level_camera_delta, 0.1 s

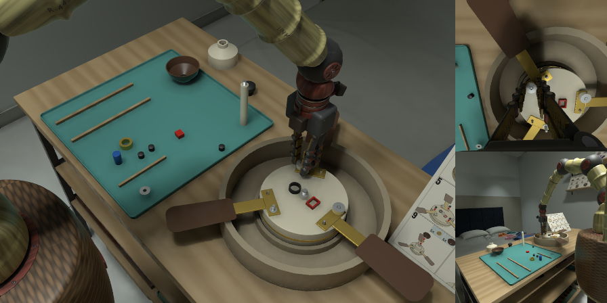R 160 772 669, 1 100 0, 68 0 -74, 23. Base. Camera 868, -1 74 67, 100 1 0

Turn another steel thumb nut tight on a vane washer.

R499500500500500500515 B500500500
